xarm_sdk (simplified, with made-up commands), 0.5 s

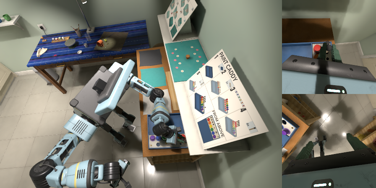R 469 -334 233, 0 0 -100, 0 -100 0, 110. L 700 25 142, 69 21 -69, 26 -97 -3, 17. Base. Camera 672 -261 1127, -35 41 -84, 87 48 -12
right.set_servo_cartesian([469.0, -334.5, 233.3, 180.0, 0.0, 0.0])
right.set_gripper_position(850)
left.set_servo_cartesian([700.3, 25.3, 142.3, -177.3, -46.5, 13.1])
left.set_gripper_position(129)
base.move(0.0, 0.0, 0.0)

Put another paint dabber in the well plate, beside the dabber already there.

right.set_servo_cartesian([469.1, -333.9, 233.4, 180.0, 0.0, 0.0])
left.set_servo_cartesian([703.5, 20.8, 125.7, -177.0, -44.6, 12.8])
left.set_gripper_position(92)
